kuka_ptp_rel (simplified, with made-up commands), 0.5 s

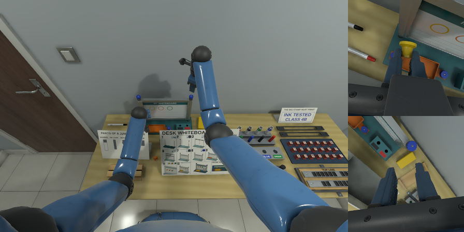R joints -11 50 75 -3 -108 128, 718 -107 395, 29 0 -96, 84 -48 26, 33. L joints -6 20 83 -11 -67 19, 687 191 191, 60 12 -79, 20 -98 1, 17. Torso joints 749. Base. Head 0 52. Camera 106 0 918, 62 0 -78, 0 -100 0

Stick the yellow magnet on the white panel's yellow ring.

R: PTP_REL {A1 0.05, A2 0.06, A3 -0.19, A4 0.04, A5 0.11, A6 -0.02}
L: PTP_REL {A1 -0.90, A2 1.75, A3 -4.68, A4 0.87, A5 3.76, A6 -2.19}
L: GRIP(15.6)
